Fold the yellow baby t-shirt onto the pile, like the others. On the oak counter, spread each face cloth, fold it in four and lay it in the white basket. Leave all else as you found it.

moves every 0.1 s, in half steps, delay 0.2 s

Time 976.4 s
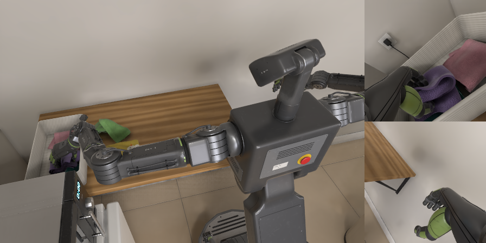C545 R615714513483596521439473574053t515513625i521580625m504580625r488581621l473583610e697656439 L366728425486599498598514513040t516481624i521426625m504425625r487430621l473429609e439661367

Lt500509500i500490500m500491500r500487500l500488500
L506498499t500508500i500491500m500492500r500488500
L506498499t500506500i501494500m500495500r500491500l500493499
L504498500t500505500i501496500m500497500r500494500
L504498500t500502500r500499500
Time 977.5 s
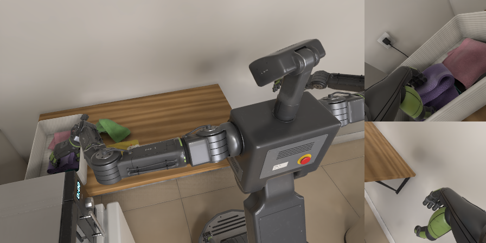C545 R615714513483596521439473574053t515513625i521580625m504580625r488581621l473583610e697656439 L367728425487599499598513513061t515490624i521414626m504414625r487415622l472415609e439661367

Li500503500m500504500r500504500l500503500
Lr500505500l500504500
hold
Li500502500m500502500r500503500l500502500
L501494498t500501500
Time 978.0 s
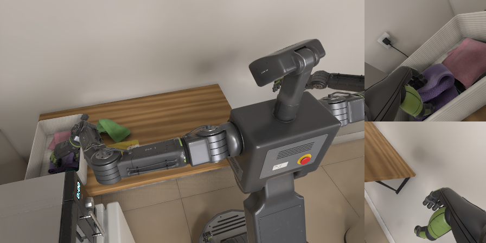C545 R615714513483596521439473574053t515513625i521580625m504580625r488581621l473583610e697656439 L367728425487599499598513513049t515483624i521418626m504418625r487421622l472420609e439661367

L501484498500500496500m500502500r500502500l500501500
L501474498501500494500r500502500l500501500
L499468497500500496500
L497468498500500496500m500501500l500501500
L496468500t500506500i500496500m500496500r500491500l500491500
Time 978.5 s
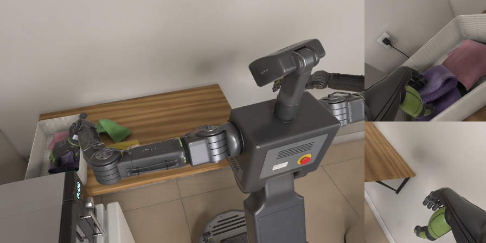C545 R615714513483596521439473574053t515513625i521580625m504580625r488581621l473583610e697656439 L367725425490599499599510513048t515483624i521420626m504420625r487424622l472423609e439660366

L496468500501500498500t500507500m500495500r500490500l501492500
L495468497500500496500l501495500
L494468499l500497500
L496470500501498498500
L498468499501498498500
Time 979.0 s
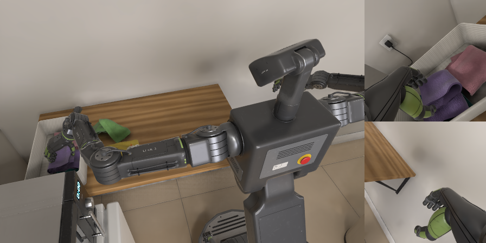C545 R615714513483596521439473574053t515513625i521580625m504580625r488581621l473583610e697656439 L366717425494600499599506513058t515489624i521417626m504416625r487416622l473415609e439659366

L498468499499498497500
L498468499501496498500
L498468499501496498500
L499470497
L500480500500498500500
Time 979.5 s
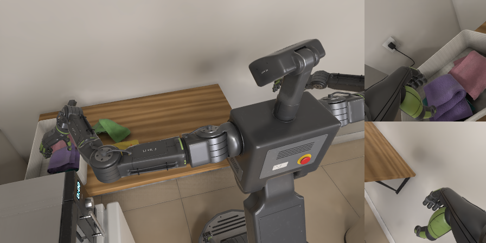C545 R615714513483596521439473574053t515513625i521580625m504580625r488581621l473583610e697656439 L364710425496600499599504515059t515490624i521416626m504416625r487415622l472413609e438659368

hold
hold
L503498499
L503498499500502500500t500497500i500503500m500504500r500504500l500504500
L502496504497512501500t500494500m500501500
L504496509494522501500t500497500m500503500
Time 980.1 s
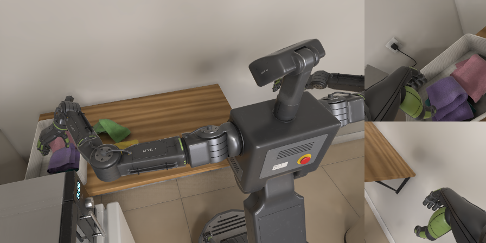C545 R615714513483596521439473574053t515513625i521580625m504580625r488581621l473583610e697656439 L364705425496600500599504517059t515490624i521416626m504416625r487415622l472413609e438659368

L504496512494528501500t500493500i500503500
L503496511494528501500t500501500i500501500
L503496511496528500500
L503496511496528500500
L504496509494528501500
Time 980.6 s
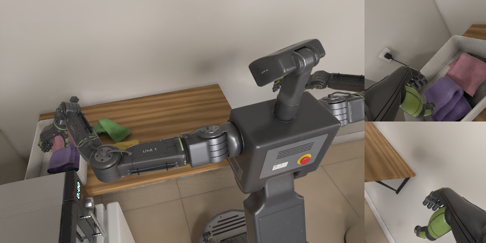C545 R615714513483596521439473574053t515513625i521580625m504580625r488581621l473583610e697656439 L364705428495600496600505497049t516484624i521420626m504419625r487419622l472417609e439658367

L504496509494526501500
L503496511494526501500
L503496511494528501500
L503498511493528503500
L503500511492526505500
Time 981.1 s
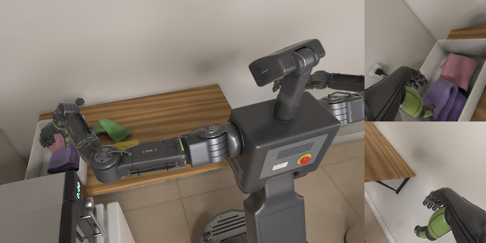C545 R615714513483596521439473574053t515513625i521580625m504580625r488581621l473583610e697656439 L364705431493599492596504471052t515487624i521420626m504419625r487419622l472417609e439658367

L503500511492526505500
L503502511492526505500
L503504511491526506500
L504506509491526506500
L504506509492526505500
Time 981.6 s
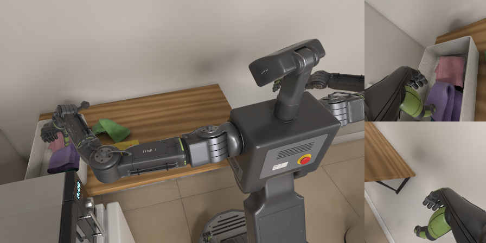C545 R615714513483596521439473574053t515513625i521580625m504580625r488581621l473583610e697656439 L364706434487598487585504447052t515487624i521420626m504419625r487419622l472417609e439658367

L502506508492526505500
L503508511491526506500
L504510509491526506500
L502512508492524505500
L501514510493522503500
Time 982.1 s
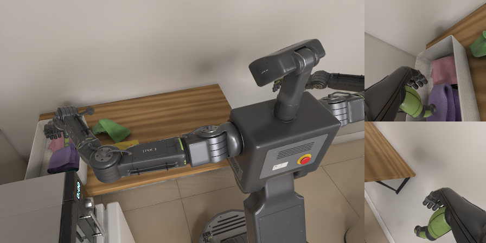C545 R615714513483596521439473574053t515513625i521580625m504580625r488581621l473583610e697656439 L364708437478596483568503427052t515487624i521420626m504419625r487419622l472417609e438659368

L501520510495520504500
L501526510495518504500
L501528506496518502500
L501528503496516502500
L502528501499510502500
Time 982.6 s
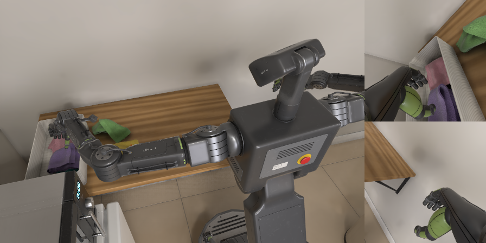C545 R615714513483596521439473574053t515513625i521580625m504580625r488581621l473583610e697656439 L363714440470594483552501414052t515487624i521420626m504419625r487419622l472417609e438661370

L502528501
L501526498
L501524498e500498504
L501514498
hold
